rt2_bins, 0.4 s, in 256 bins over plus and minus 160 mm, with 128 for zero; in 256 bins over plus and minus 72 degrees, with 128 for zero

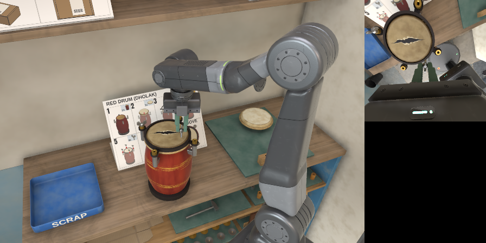R 458 5 348, 0 1 -100, -65 -76 -1, 13. Base. Camera -112 510 967, 59 -52 -62, -66 -75 0

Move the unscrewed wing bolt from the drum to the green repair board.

0 101 46 120 128 127 70 255 128 128 128
